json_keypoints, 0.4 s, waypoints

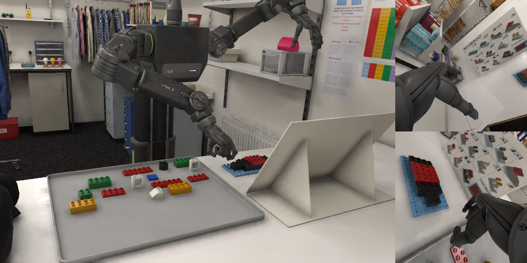R 545 -116 60, 0 0 -100, 91 42 0, 24, tips 13 14 90, 14 64 91, 5 37 63, -8 34 55, -17 33 50. L 499 299 424, 0 0 -100, -100 0 0, 81, tips 13 10 103, 18 -89 104, 3 -89 105, -11 -90 102, -24 -88 86. Base. Camera 1326 -808 471, -76 58 -29, 59 81 5
{"right": {"points": [544.9, -116.0, 179.8, 525.2, -125.1, 59.8, 564.7, -106.6, 59.8], "thumb": [13.3, 14.5, 90.0], "index": [13.6, 64.2, 91.3], "middle": [5.3, 37.0, 62.6], "ring": [-8.1, 33.8, 55.4], "little": [-17.5, 32.7, 49.8]}, "left": {"points": [498.9, 298.9, 544.1, 448.7, 298.7, 424.1, 549.3, 298.9, 424.1], "thumb": [12.6, 10.3, 103.3], "index": [17.8, -89.0, 104.3], "middle": [3.3, -89.5, 105.3], "ring": [-10.6, -90.1, 102.1], "little": [-23.7, -87.9, 85.8]}, "base": [0.0, 0.0, 0.000]}

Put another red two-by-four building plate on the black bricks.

{"right": {"points": [533.0, -191.2, 161.9, 510.7, -190.3, 42.0, 553.9, -191.7, 41.8], "thumb": [13.5, 15.2, 90.0], "index": [13.8, 63.8, 90.6], "middle": [5.3, 36.6, 62.2], "ring": [-8.2, 33.7, 55.2], "little": [-17.2, 32.7, 49.8]}, "left": {"points": [498.9, 298.7, 544.0, 448.7, 298.5, 424.0, 549.3, 298.7, 424.0]}}
